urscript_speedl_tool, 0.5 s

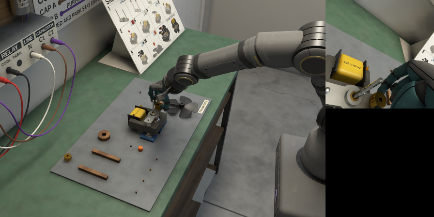R 8 676 832, 0 100 0, -56 0 83, 8, tips 8 24 91, 15 53 92, 6 38 53. Base. Camera 1608, 2 63 77, 100 -3 0

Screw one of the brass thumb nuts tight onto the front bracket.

speedl(in_tool([0.000, 0.000, 0.000, 0.00, 0.00, 0.00]), a=5)
rq_move(197)
set_thumb([0.008, -0.009, 0.000])
set_index([-0.002, 0.015, -0.002])
set_middle([0.000, 0.001, 0.010])
set_base([0.000, 0.000, 0.000])
